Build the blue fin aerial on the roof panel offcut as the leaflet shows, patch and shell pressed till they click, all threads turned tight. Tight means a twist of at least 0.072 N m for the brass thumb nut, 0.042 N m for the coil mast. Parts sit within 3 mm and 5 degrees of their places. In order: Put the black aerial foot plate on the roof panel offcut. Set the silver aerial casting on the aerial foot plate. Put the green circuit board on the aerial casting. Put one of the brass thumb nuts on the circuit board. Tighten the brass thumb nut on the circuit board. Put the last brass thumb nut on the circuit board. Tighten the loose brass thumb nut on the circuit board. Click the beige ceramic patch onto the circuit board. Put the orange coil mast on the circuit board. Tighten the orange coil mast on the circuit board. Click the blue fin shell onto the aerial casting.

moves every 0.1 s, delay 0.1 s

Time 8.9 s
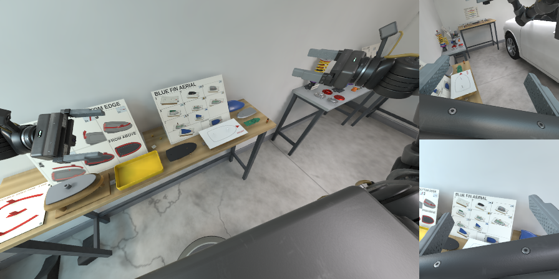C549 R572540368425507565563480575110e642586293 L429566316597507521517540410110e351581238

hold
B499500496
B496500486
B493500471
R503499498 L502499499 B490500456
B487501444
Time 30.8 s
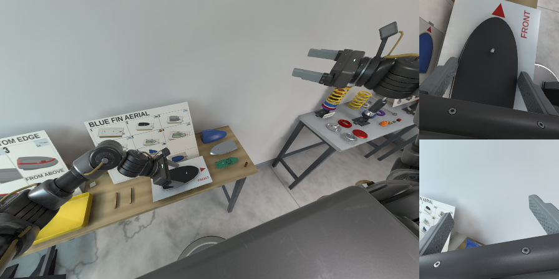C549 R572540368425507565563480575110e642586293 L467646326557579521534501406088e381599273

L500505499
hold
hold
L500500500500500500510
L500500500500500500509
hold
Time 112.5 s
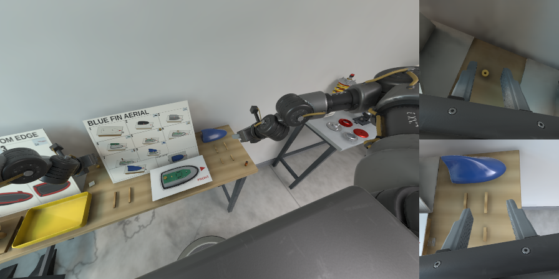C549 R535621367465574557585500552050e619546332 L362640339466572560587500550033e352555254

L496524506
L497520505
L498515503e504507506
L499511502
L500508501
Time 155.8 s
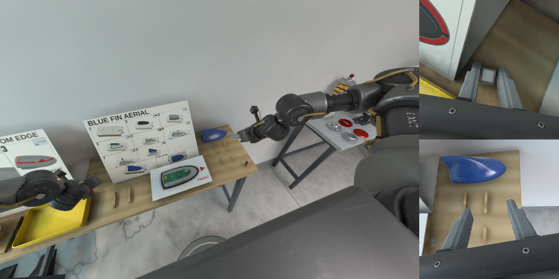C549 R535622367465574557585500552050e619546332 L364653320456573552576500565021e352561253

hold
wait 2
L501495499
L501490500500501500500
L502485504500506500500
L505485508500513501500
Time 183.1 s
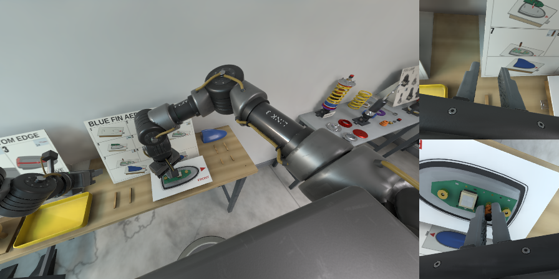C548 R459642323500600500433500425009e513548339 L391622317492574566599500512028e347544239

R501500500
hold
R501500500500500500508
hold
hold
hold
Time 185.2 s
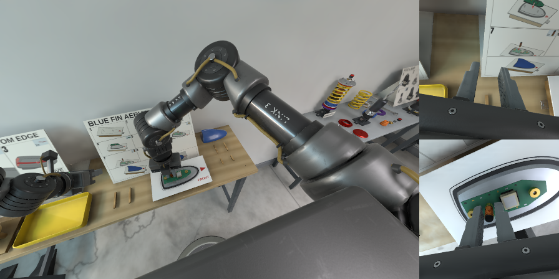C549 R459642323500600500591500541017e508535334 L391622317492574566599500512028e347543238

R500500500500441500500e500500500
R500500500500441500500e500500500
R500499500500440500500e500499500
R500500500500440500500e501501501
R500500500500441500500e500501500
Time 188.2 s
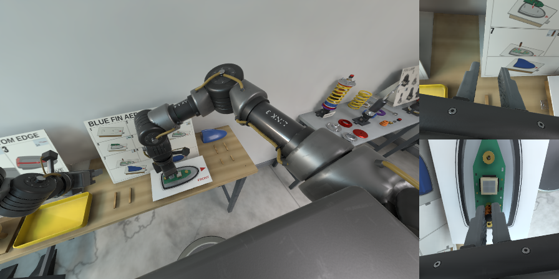C549 R459642323499600500535500406009e512548338 L391622317492574566599500512028e347544239

R501500501500559500500e500499500
R501500501500560500500
R501500501500560499500e499502499
R501500501500550499500e498497499
R501500501501528500500
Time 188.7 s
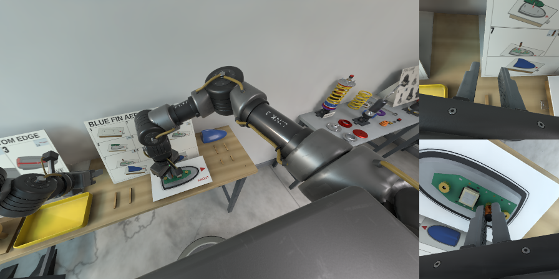C549 R459642323500600500443500418009e512549338 L391622317492574566599500512028e347543238

R501500501500509500500
hold
hold
R500500500500500500500
hold
hold
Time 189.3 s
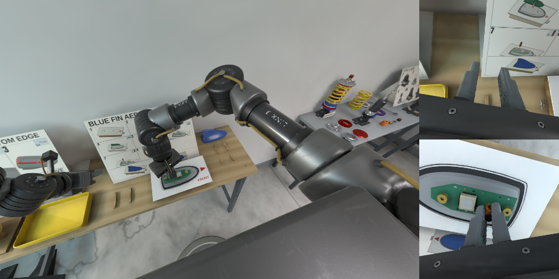C549 R459642323500600500431500428009e512548339 L391622317492574566599500512028e347544239

hold
R501500500500499500508
hold
R501500500500500500500
hold
R500500500500494500500
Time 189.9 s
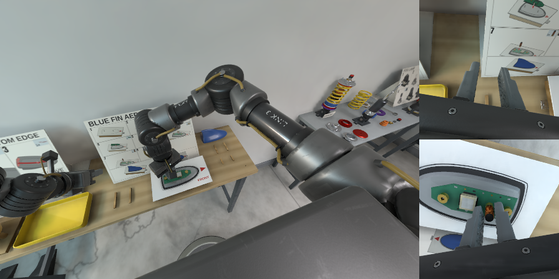C549 R459642323500600500431500428017e513548338 L391622317492574566599500512028e347544238

R500500500500473500500
R500499500500453500500
R500499500501443500500e494484495
R500499500501441500500
R500500499500441500500
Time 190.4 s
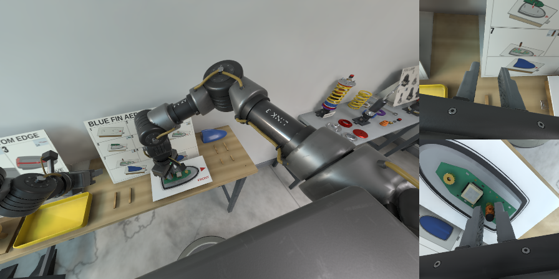C549 R459642323500600500480500402017e511544337 L391622317492574566599500512028e347544238

R500500499500441500500e494485494
R500500500500440500500
R501499500500440500500
R501499500500441500500e498491497
R500500500500440500500
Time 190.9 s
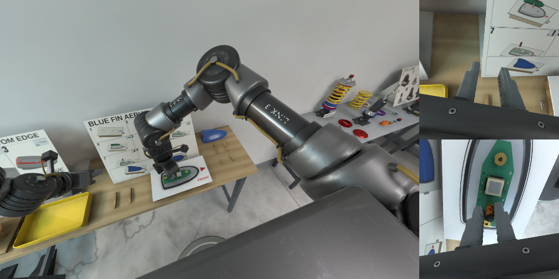C549 R459642323500600500576500435017e509537335 L391622317492574566599500512028e347544238

R500500500500441500500e500500500
R500500500500441500500e502502502
R501500500500441500500e501501501
R501500500500440500500e500499500
R500500500500441500500e499499499
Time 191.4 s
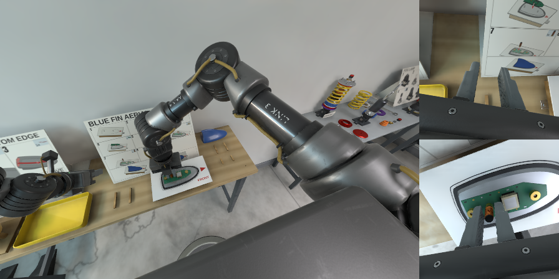C549 R459642323500600500593501536017e508536334 L391622317492574566599500512028e347544238

R500500500500441500500e500500500
R500500500500440500500e500500500
R501499500500440500500e500500500
R501500500500440500500e502503502
R500500500500441500500
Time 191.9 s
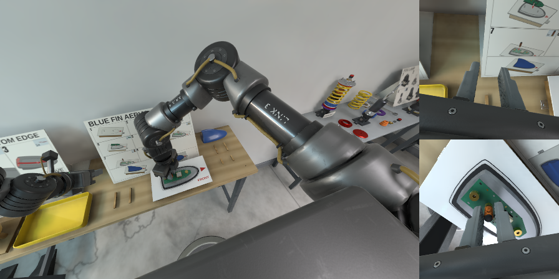C549 R459642323500600500513500599017e508535334 L391622317492574566599500512028e347544238

R500500500500440500500e501501501
R500499500500446500489
R500500500500466500500
hold
hold
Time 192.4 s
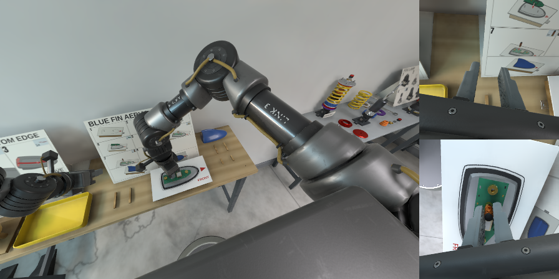C549 R459642323500600500428500569009e507535333 L391622317492574566599500512028e347544238

R500500500500505500500
R500500500500525500500
R500500500500545500500
R500500500500555500500
R500500500500557500500
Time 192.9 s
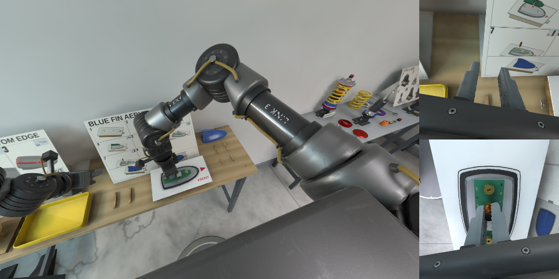C549 R459642323501600500453500589009e509537335 L391622317492574566599500512028e347544238

R500500500500557500500
R500500500500558500500
R500500500500557500500
R499500500500557500500e504511504
R500500501500557500500
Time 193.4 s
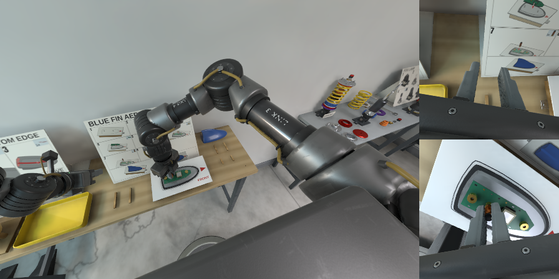C549 R459642323500600499552500585009e512546338 L391622317492574566599500512028e347544238

R500500501500557500500e502504501
R500500501501556500500e500501500
R500500501501557500500e498497498
R500500501500557500500e500500500
R500500501500557500500e499498499
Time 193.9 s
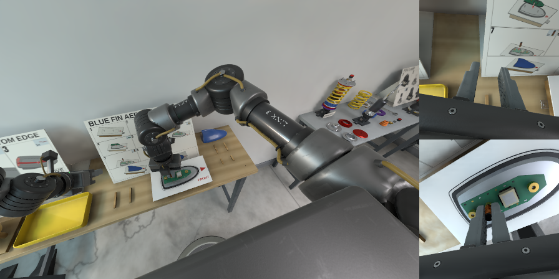C549 R459642323500600500599500490009e512548339 L391622317492574566599500512028e347543239

R500500501501557500500e500499501
R500500501501555500500e499496500
R501500501500550500500
R501500501500543500500e501503500
R501500501500538500500e500496500
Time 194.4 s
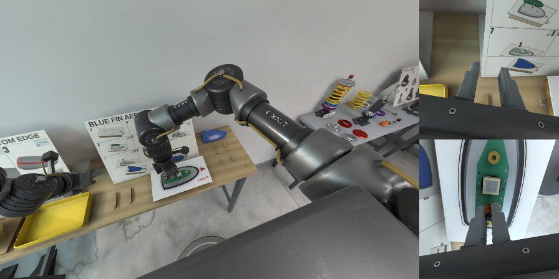C549 R459642323500600500555500417009e512549338 L391623317492574566599500512028e347544239

R501500501501533500500
R500500501501529500500
R500500501500523500500
R499500501500513500500
hold
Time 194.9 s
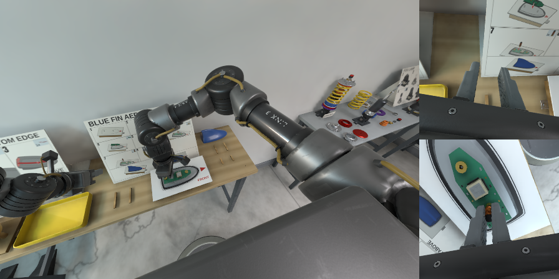C549 R459642323500600500502500400009e513549339 L391622317492574566599500512028e347544239

hold
R500500501500500500509
hold
hold
hold
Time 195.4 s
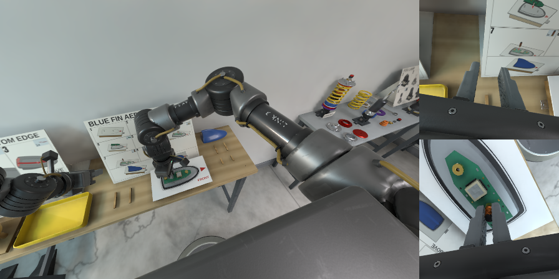C549 R459642323500600500497500400017e513550339 L391622317492574566599500512028e347544239

hold
hold
R500500499
hold
hold
R500500499
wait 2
R500499500
R500495500e499490499
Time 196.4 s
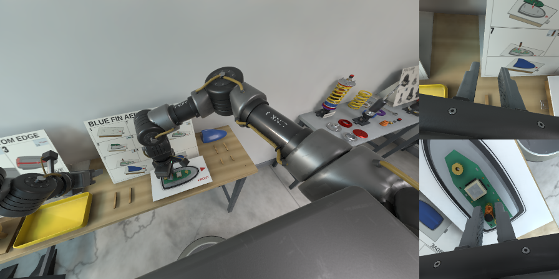C549 R459642323500600500497500400018e512549338 L391622317492574566599500512028e347544238

R500488500e501482500
R501477500e500474498
R501467500e504469499
R501459500e504465497
R502456501501498500505e505458494
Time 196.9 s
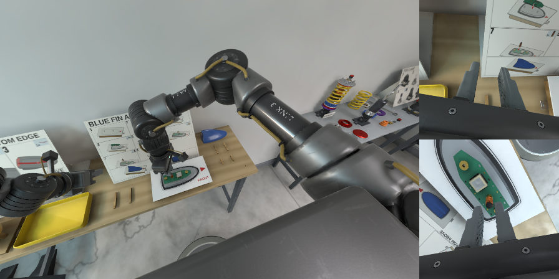C549 R459631323500600500497500400018e513540338 L391622317492574566599500512028e347544238

R506461508502490499500e507457493
R512472515504480498512
R516487521505472498500
R520498525506467498520
R521505527507465497500
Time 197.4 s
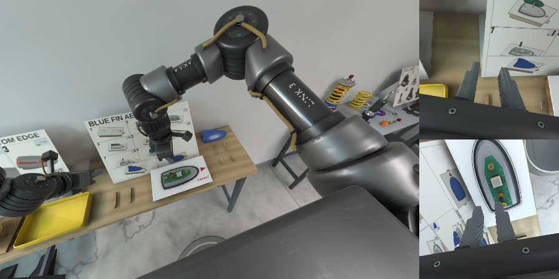C548 R464617330501600507528506404018e517522336 L391622317492574566599500512028e347544239

R520505528507465497522
R519504527507465497500e517491505
R519504527508465498508e521491506
R519504527508465499500e524493507
R519504528508466499507
